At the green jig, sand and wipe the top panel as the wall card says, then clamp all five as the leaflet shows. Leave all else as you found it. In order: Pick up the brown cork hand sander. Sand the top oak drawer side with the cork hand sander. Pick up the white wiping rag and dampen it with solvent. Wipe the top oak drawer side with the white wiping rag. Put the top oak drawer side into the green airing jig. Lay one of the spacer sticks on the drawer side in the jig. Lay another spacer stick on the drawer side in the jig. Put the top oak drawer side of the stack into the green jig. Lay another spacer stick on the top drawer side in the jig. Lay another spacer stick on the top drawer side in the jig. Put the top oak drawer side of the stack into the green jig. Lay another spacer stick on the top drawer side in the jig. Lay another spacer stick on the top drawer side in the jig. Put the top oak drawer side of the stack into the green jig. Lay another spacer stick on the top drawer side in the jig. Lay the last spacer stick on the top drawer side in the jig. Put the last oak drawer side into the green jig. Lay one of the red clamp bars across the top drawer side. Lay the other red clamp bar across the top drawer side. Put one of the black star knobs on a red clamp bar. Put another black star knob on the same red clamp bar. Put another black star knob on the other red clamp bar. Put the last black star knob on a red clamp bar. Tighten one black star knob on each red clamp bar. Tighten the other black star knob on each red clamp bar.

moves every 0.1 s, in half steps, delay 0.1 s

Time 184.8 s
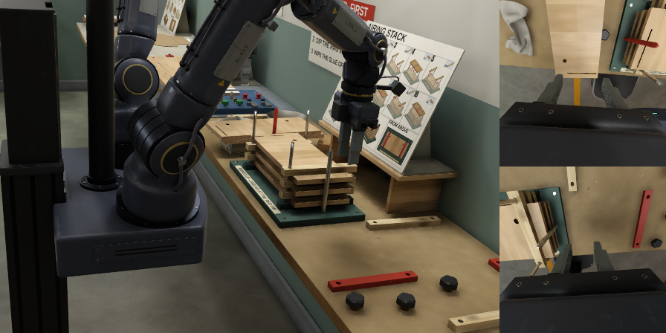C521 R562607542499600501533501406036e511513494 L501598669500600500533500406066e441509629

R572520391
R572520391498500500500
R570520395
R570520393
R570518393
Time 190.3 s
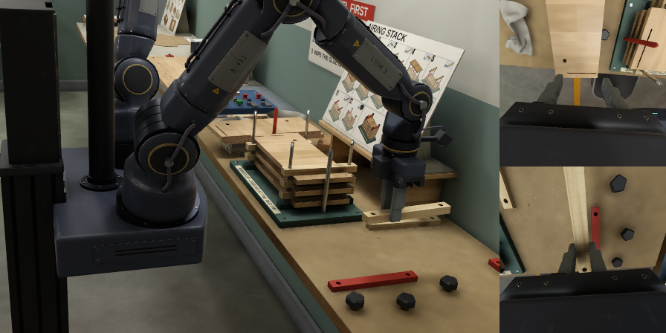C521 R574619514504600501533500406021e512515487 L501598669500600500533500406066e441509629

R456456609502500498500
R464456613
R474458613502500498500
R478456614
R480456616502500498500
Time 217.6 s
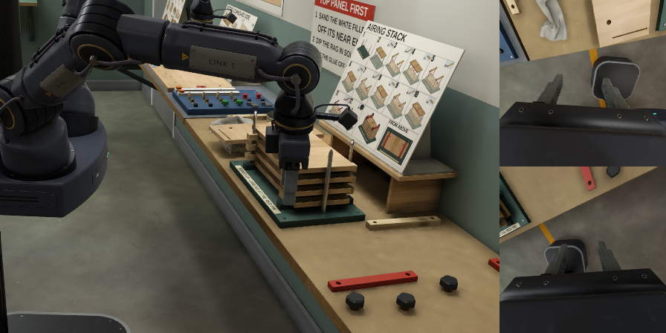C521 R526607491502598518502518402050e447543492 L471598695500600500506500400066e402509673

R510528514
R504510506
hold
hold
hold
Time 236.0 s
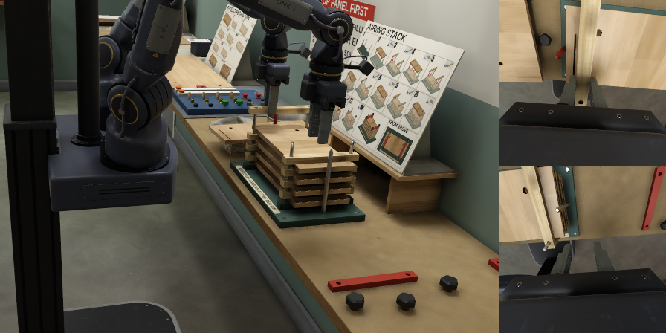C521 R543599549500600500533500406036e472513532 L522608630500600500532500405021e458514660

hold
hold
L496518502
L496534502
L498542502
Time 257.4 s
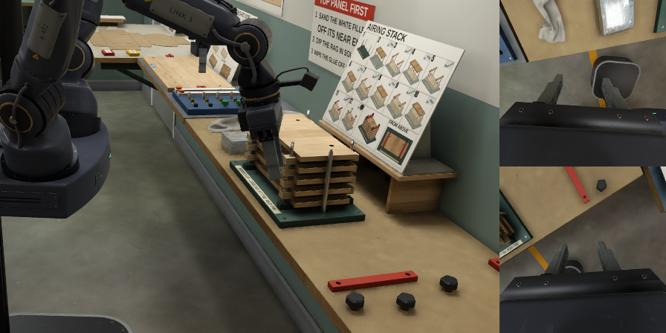C521 R516598492522598499492501400050e430516508 L472598694500600500506500400066e403509673

R418524408497476536500
R429546429499480532500
R465576467500488520500 L498500500
R506596508500496508500
R520588524
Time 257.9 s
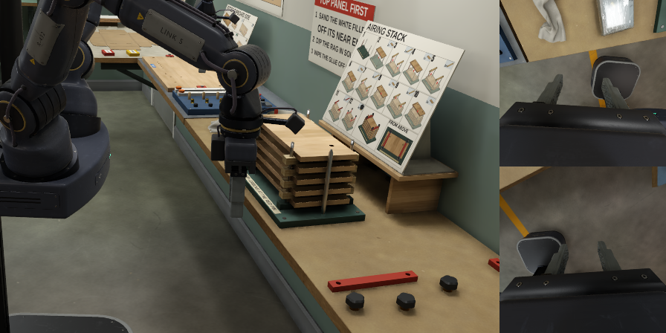C521 R503610478501600500507500400050e434521503 L472598694500600500506500400066e403509673

R516562520
R508530510
hold
hold
R498498502
hold
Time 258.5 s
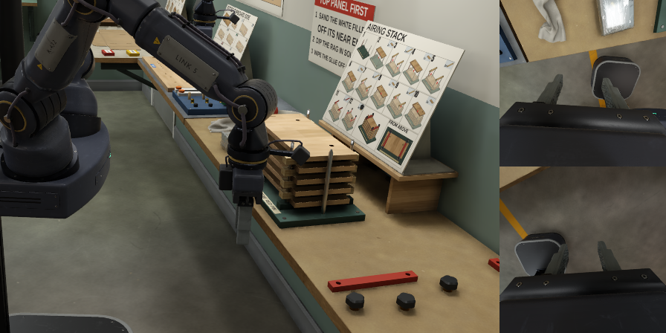C521 R506622481500600500506500400050e441525503 L472598694500600500506500400066e403509673

hold
hold
R498498502 L498500502
hold
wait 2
B503497503
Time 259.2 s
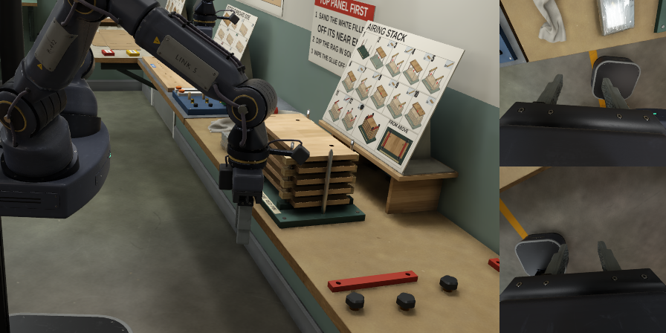C521 R506622481500600500506500400050e441525503 L472598694500600500506500400066e403509673

B510490513
B522480527
B532471540
B541463549
B544460553
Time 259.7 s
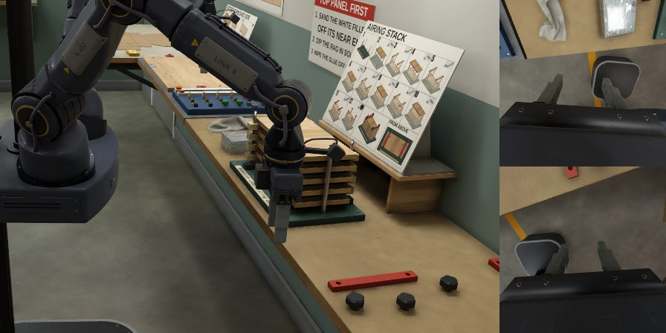C521 R526622485500600500515500401050e455525501 L474598694500600500515500401066e406509668

B544461554
B539465549
B533471541
B522480526
B511490513
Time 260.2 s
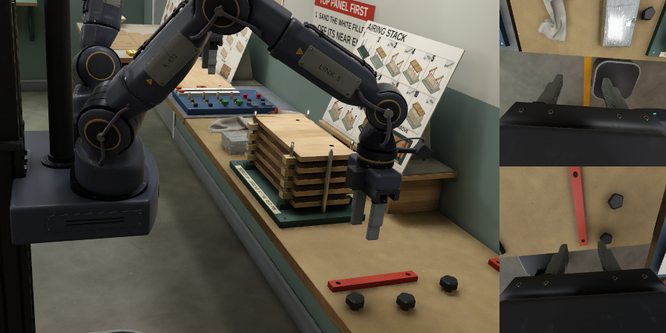C521 R565622495500600500532500405050e496525499 L477598692500600500532500405066e415509654

hold
hold
hold
hold
hold
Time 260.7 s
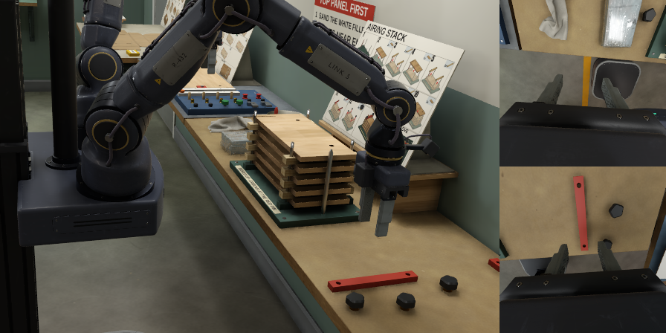C521 R566622496500600500533500406050e497525499 L477598692500600500533500405066e416509653

hold
hold
R498520500500500500494
R500546500
R500574500
R500584500
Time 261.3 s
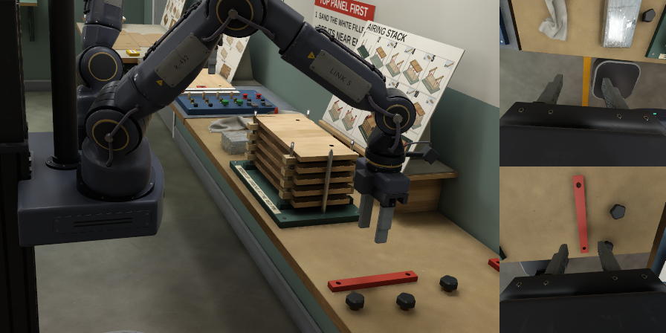C521 R566626496500600500533500405050e499527499 L477598692500600500533500405066e416509653

R498584500
R498570500
R498554502
R498542500
R500528500
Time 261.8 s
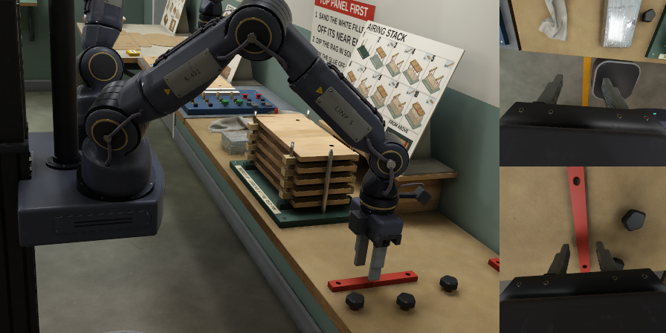C521 R566647496500600500533500405044e508537499 L477598692500600500533500405066e416509653

R498520500500500500460
R500510500500500500460
R498504498500500500460
R498500500500500498461
hold
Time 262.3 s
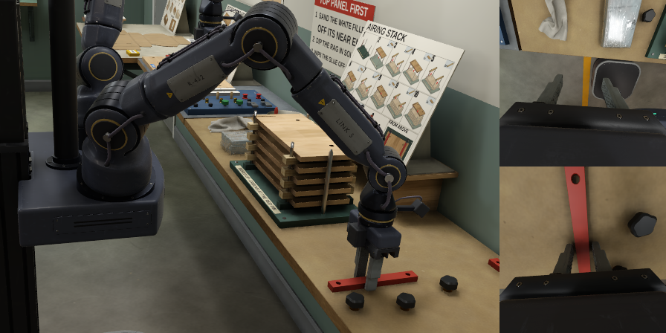C521 R567651496500600500533500405025e509539499 L477598692500600500533500405066e416509653

R498500500500500500500
hold
hold
R498472500
R498444506
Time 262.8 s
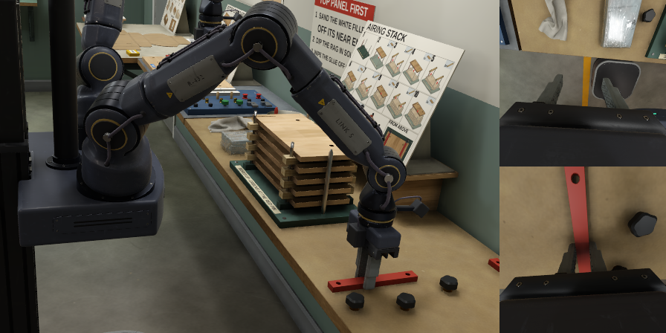C521 R566651496500600500533500405022e509539499 L477598692500600500533500405066e416509653

R491418528
R483410554
R478408578500500498500
R476414592502500498500
R474420595502500498500
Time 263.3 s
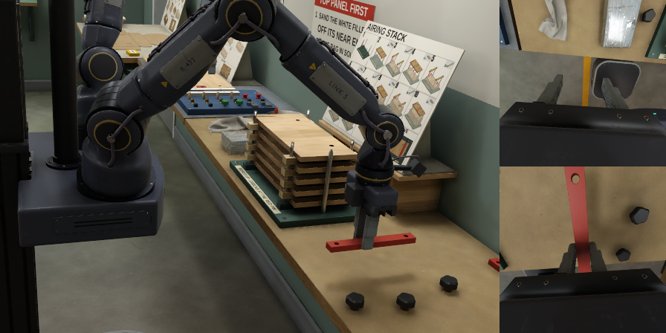C521 R564632506501600500533500405022e500527503 L477598692500600500533500405066e416509653

R472418597502500498500
R472422595
R474422597502500498500
R474424597
R472424601500500496500
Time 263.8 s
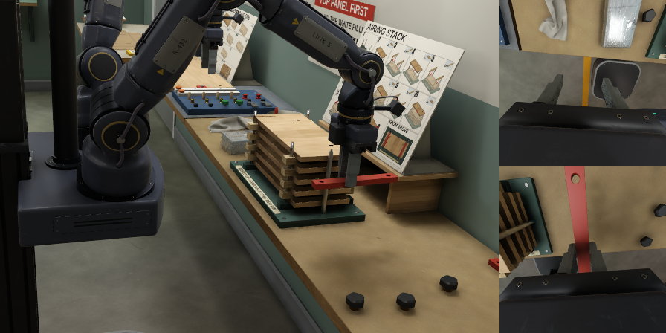C521 R557610534503600501532500405022e488515511 L477598692500600500533500405066e416509653

R470434605
R470446609502500498500
R470460615502500498500
R468472619
R466486621502500498500
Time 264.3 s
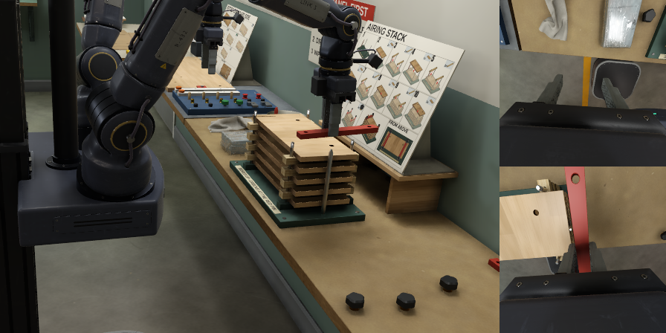C521 R549595563505600501532500405022e485513520 L477598692500600500533500405066e416509653

R466496619502498496500
R466502621
R468504619502500498500
R468504617502500498500
R470502607
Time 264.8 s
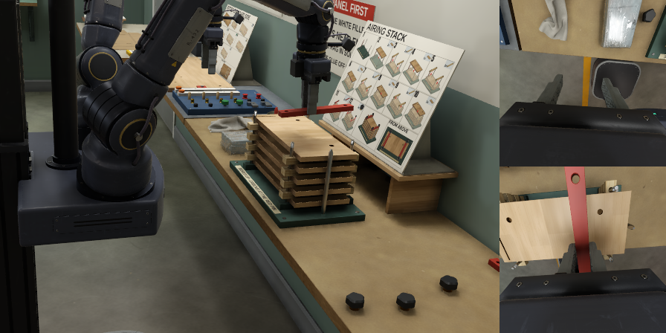C521 R541595592507600502533499405022e488514534 L477598693500600500533500405066e416509653

R476502584502500498500
R483502556502500498500
R491500528
R496498508
hold
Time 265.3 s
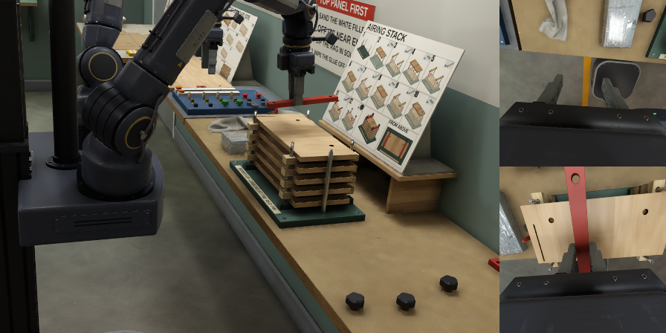C521 R536596612508600502533500406022e489518547 L477598693500600500533500405066e416509653

hold
hold
hold
R500498494
hold
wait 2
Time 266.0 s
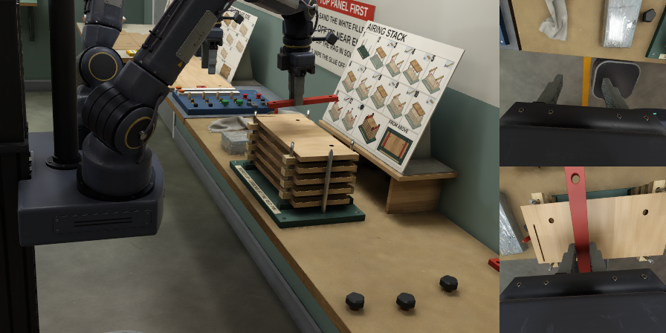C521 R536596611508600503533500406022e489518547 L477598693500600500533500405066e416509653

R488502520500500502500
R473506545498500504500
R459512571498500508500
R454516581498500510500
R461524569498500508500
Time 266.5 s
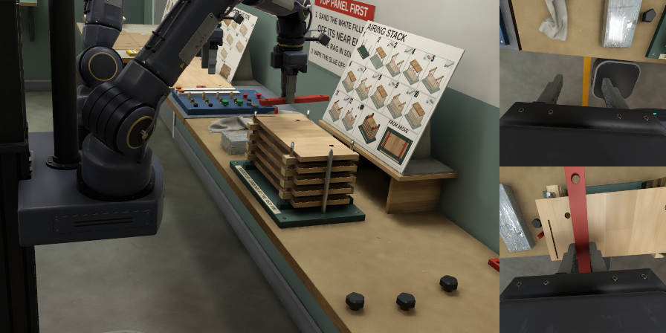C521 R529599624503600501533500405022e490523557 L477598693500600500533500405066e416509653

R473530545498500506500
R486530522
R494526506
R498522498
R500520496
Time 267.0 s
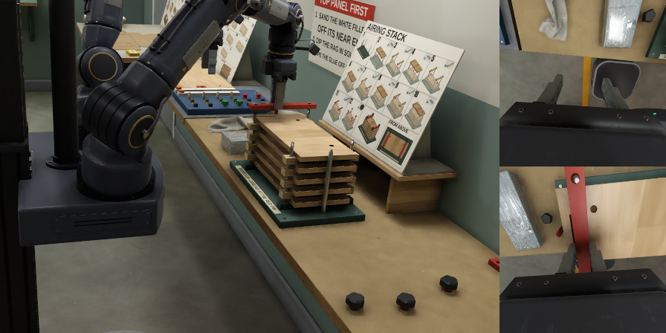C521 R526606631500600500533500405022e491527564 L477598693500600500533500405066e416509653

hold
R498502498
hold
hold
R500506496
R500512496
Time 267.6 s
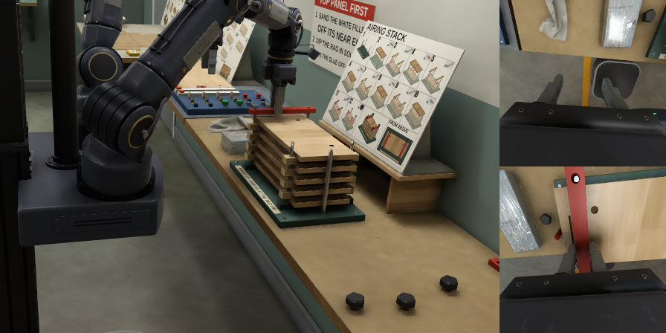C521 R526609631500600500533500405022e491528564 L477598693500600500533500405066e416509653

R500516496
R498514498500500500514
R498508498
hold
hold
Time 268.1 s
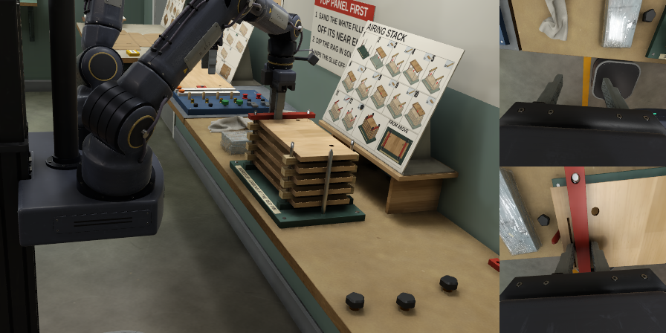C521 R526612631500600500533500405035e492529565 L477598693500600500533500405066e416509653

hold
hold
R500472498
R504448492502504498500
R523444462504516498500
R545458427508530496500e507468436
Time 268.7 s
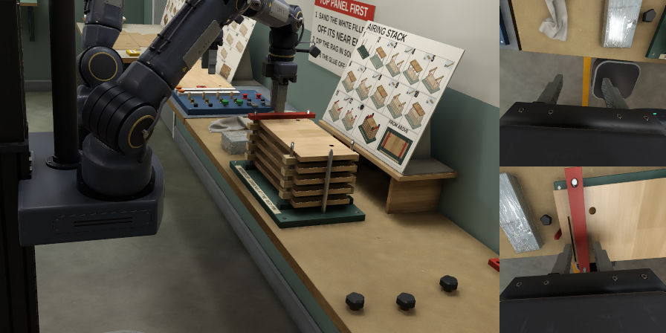C521 R527605630501600501531500405036e491527563 L477598693500600500533500405066e416509653

R564474403510540496500
R568486393510546496500
R570492391510548496500
R570494391510546494500
R572496391510546494500
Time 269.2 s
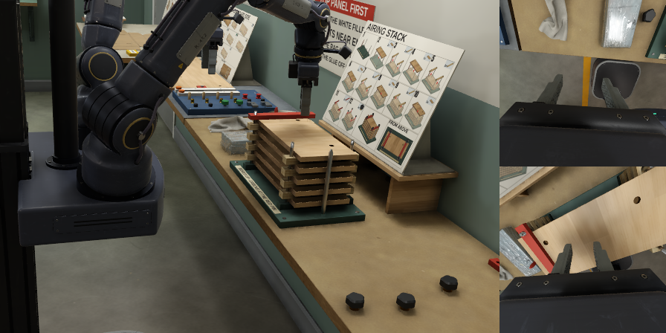C521 R546600602507599509489509401036e492518541 L477598693500600500533500405066e416509653

R572500391510548494515
R570506393510546494500
R570514393510546494500
R572522391510548494500
R570528393510548494500
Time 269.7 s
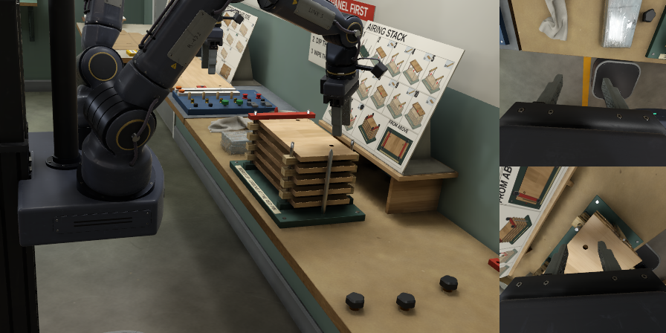C521 R565603574516598513450520416051e493517529 L477598693500600500533500405066e416509653

R566534397510546494500
R568538395510546494500
R568540395510546494500
R566540397510546494500
R566540399510546494500
